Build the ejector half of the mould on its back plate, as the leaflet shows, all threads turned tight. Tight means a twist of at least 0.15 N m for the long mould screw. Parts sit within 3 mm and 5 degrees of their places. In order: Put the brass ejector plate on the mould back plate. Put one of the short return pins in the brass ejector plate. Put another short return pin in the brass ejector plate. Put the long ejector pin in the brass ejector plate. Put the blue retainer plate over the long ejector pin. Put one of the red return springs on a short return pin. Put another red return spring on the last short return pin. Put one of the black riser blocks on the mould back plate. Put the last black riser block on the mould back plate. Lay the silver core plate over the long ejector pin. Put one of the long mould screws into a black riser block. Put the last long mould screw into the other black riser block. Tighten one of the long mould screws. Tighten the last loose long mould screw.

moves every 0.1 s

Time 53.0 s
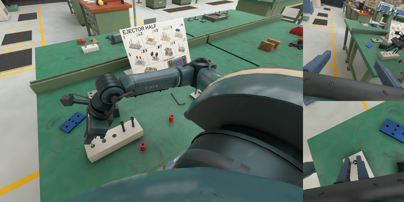C545 R449603308450585483467500595012e546566348 L391560208482532593598500519110e451596140 E454545

R500500500
hold
hold
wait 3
R500489500
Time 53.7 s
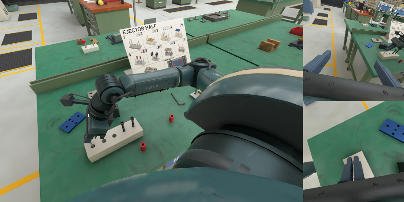C545 R449603308450585483467500595005e546566348 L391560208482532593598500519110e451596140 E454545

R500478501
R503470504500502500500
R508468509500505501500
R518475521500510500500
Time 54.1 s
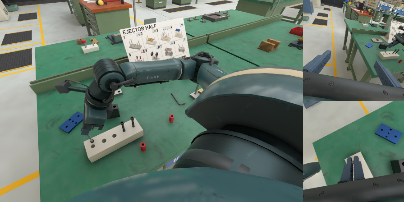C545 R451592310449585485471500596005e546561349 L391560208482532593598500519110e451596140 E454545

R528485533500515500500
R533492540500517500500
R534495541500518500500
R533496540500519499500
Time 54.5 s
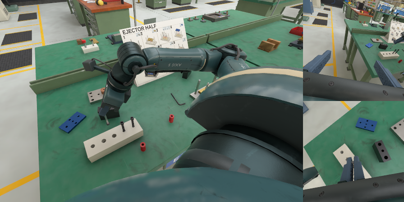C545 R464587326447585497495500600005e565554347 L391560208482532593598500519110e451596140 E454545

R534497540500519499500
R534496540500518500500
R535496540500518500500
R536496538500518500500
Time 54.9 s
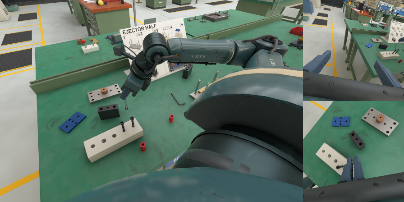C545 R479585343448585512522500597005e583545339 L391560208482532593598500519110e451596140 E454545

R536496537500518500500
R538496535501519500500
R540496533500519499500
R541496530500518499500e523483476
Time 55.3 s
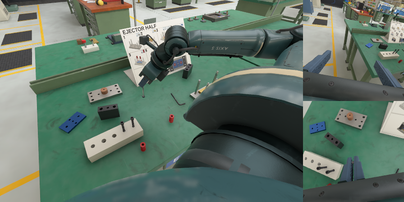C545 R496584359454585525548500588005e595535329 L391560208482532593598500519110e451596140 E454545

R542496529500518500500e520485475
R543496527500519500500e520484474
R545496524500519499500e517481474
R546496522501518500500e515484473
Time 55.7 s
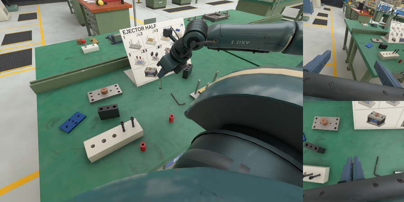C545 R514582370463585537571500571005e603528318 L391560208482532593598500519110e451596140 E454545

R548496521500518500500e512484474
R549496519500518500500e510486475
R550496517500518499500e510488475
R550496515500519500500
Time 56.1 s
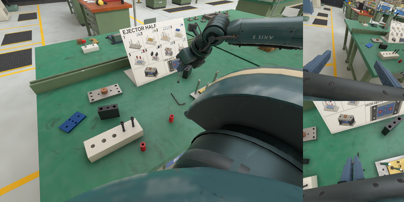C545 R536580379474585546587500550005e609522306 L391560208482532593598500519110e451596140 E454545

R551496514500519500500
R552496513500518499500
R552497513500518499500
R552501514500518500500
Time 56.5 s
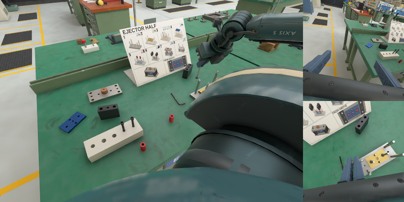C545 R558579385488585551597500524005e611517298 L391560208482532593598500519110e451596140 E454545

R550508513500518500500
R543522511500516499500e502503498
R534535508500512499500e501506504
R520539505501507500500
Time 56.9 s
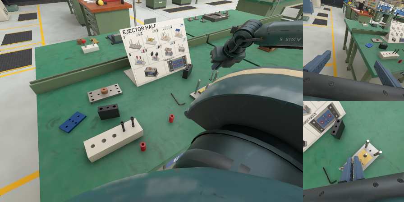C545 R577588389500585552600500501005e611518297 L391560208482532593598500519110e451596140 E454545

R508534502
R501524500500501500500
R500514499
R500507499
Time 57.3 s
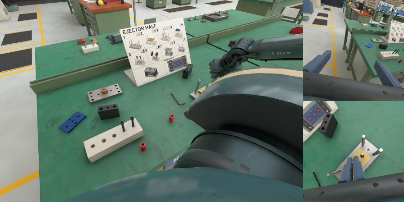C545 R579599390501585553600500498005e611520300 L391560208482532593598500519110e451596140 E454545

hold
hold
hold
R500503500
R500506501500500499500
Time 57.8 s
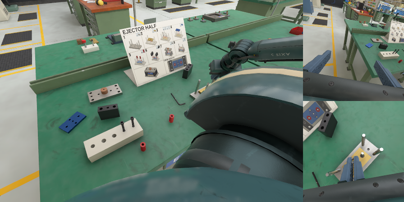C545 R579600390501585553600500498005e611520300 L391560208482532593598500519110e451596140 E454545

R500508501
R500507500
R500506500
R499505500
